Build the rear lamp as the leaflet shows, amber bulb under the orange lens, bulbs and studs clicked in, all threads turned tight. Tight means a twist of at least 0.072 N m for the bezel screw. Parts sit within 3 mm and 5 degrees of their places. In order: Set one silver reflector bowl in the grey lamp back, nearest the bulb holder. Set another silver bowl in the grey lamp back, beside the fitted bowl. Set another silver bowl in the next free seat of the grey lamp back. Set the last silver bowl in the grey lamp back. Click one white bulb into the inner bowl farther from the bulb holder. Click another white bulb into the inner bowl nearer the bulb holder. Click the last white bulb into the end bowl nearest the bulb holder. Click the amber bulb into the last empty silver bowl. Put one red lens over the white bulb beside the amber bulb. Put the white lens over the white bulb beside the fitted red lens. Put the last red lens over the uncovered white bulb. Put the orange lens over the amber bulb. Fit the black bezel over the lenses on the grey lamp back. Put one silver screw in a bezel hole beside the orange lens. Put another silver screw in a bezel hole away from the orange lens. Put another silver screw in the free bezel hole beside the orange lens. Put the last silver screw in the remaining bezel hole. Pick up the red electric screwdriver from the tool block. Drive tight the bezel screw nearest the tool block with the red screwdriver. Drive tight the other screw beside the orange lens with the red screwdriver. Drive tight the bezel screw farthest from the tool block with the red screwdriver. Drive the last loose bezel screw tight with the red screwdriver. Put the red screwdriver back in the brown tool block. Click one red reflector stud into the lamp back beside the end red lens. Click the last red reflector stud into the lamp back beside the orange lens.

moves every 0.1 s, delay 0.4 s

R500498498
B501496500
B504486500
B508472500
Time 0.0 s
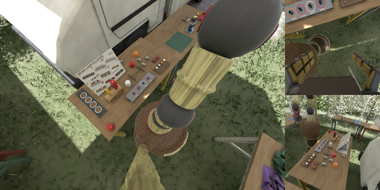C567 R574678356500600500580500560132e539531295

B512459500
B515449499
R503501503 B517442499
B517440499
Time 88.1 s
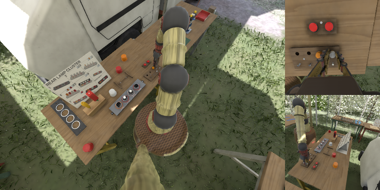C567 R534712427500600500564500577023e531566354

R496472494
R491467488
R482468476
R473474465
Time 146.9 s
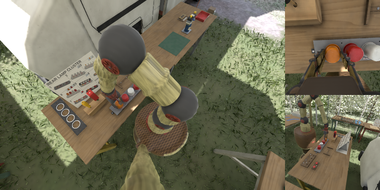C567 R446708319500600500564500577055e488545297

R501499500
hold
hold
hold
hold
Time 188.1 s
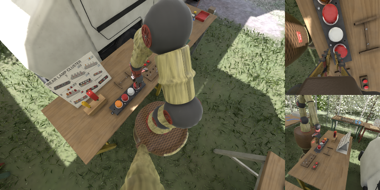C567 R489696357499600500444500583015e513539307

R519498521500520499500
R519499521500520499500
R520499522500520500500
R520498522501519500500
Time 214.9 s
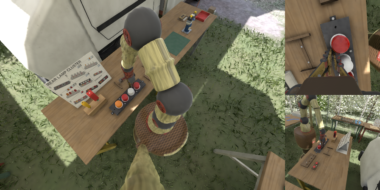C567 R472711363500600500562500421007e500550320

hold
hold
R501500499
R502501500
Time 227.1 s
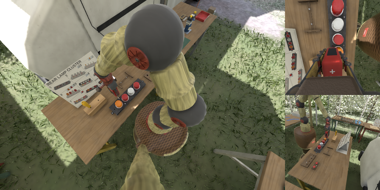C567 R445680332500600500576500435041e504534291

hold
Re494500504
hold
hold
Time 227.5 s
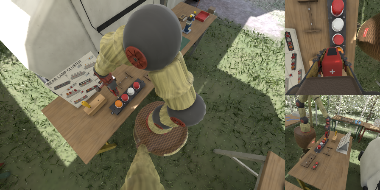C567 R444680332500600499576499435041e503535292

hold
hold
hold
R502505499
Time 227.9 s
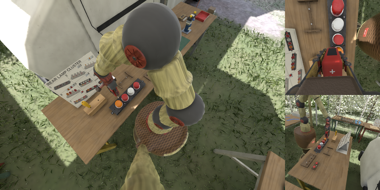C567 R444680332500600499576499435041e503534292

hold
R502505500
hold
hold
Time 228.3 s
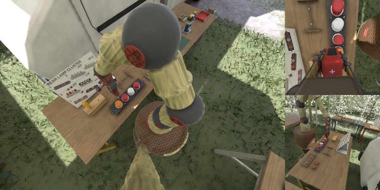C567 R444680332500600499576499435041e503534292

R502505499
hold
hold
R503505500
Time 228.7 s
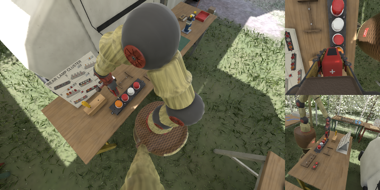C567 R444680332500600499576499435041e503534293

hold
R502505500
hold
hold
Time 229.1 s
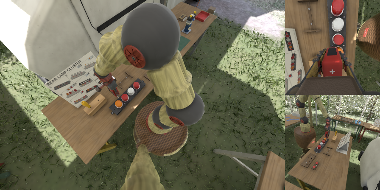C567 R444680332501600500576499435041e503535292

hold
hold
hold
R502505499
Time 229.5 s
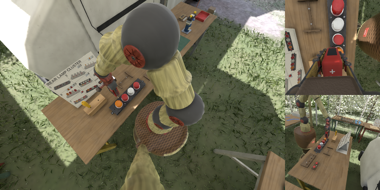C567 R444681332500600499576499435041e503535293

R502505499
hold
hold
hold
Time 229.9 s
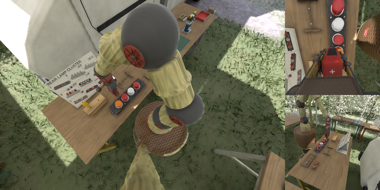C567 R444681332500600499577499436041e503535293

hold
hold
hold
R502506500501501501500
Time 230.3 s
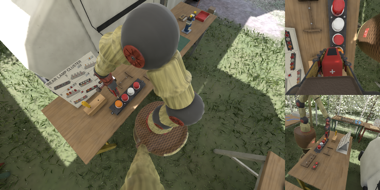C567 R444681332500600499577499436041e502535293

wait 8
R502502500
R502499500501500501500
R502498500501499501500
R502496499
R502489499501499501500
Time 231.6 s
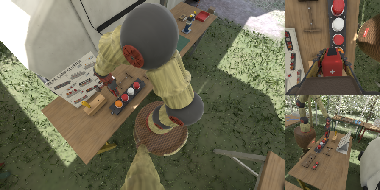C567 R444681332501600499577499436041e502535293

R503481499
R508481495
R515487489500501500500
R524493481
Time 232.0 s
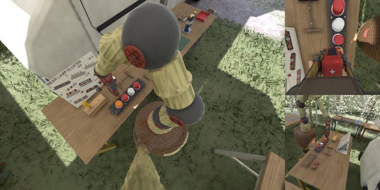C567 R445681332501600499577499437041e504534292

R529496477500501500500
R528498478
R521499483500501500500
R511501491
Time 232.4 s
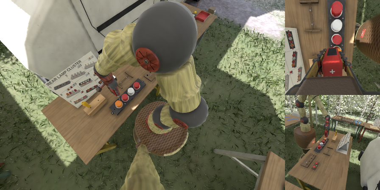C567 R448675329500600500578500437041e510532287

R505504497
R502502500499500499500
hold
R502497499
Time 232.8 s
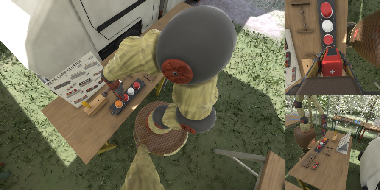C567 R457675321499600501577501436041e519530281

hold
hold
hold
R500501500
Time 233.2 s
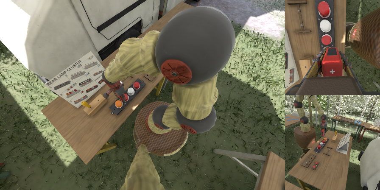C567 R459676320500600500577500436041e519530281

R501504500
R501506500
R502505500
R502505500
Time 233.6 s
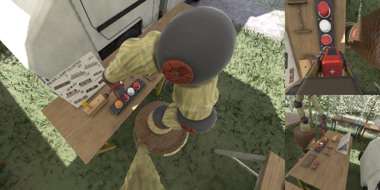C567 R459676320500600500577500436041e518530281

R502505500
R502506500
R502507500
hold
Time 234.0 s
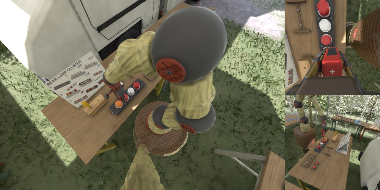C567 R459679320500600500577500436041e516531283

hold
R502507499
hold
hold
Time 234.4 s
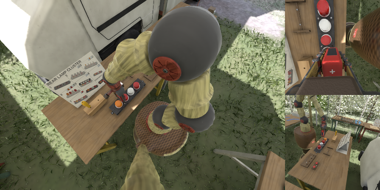C567 R458680321500600499577499436041e515531284

hold
hold
hold
hold
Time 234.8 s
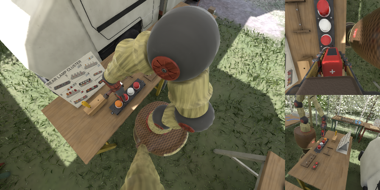C567 R458680321501600499577499436041e514532284

hold
hold
R503506499
hold
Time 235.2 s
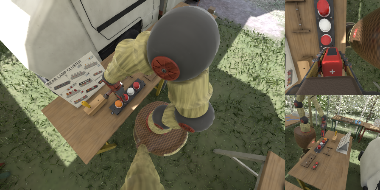C567 R458680321501600499577499436041e514532284

R502506500
R502506500
hold
hold
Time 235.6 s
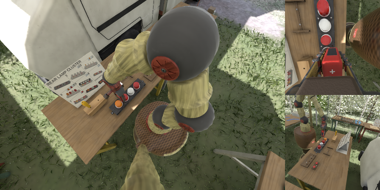C567 R458680321501600499577499436041e514532284

R503506499
hold
hold
R502506499
